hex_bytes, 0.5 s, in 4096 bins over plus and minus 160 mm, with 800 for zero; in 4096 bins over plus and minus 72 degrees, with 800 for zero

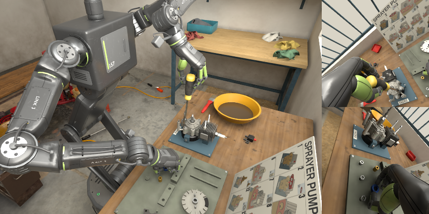R 8 649 476, 3 100 3, 86 -4 51, 10, tips 17 28 107, 18 63 108, 6 43 74, -10 41 66, -21 39 60. L 92 361 620, -4 99 10, -92 -7 38, 22, tips 15 -28 124, 21 -65 125, 4 -66 125, -13 -61 121, -28 -62 109. Base. Camera 1476, -1 60 80, 100 2 0

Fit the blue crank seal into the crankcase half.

800800800800800800FFF80B8397DC80F7CF7E18017FF7D88008007D88097FD7DA800800800800800800ED1800800800800800800800800800800800800800800800800800800
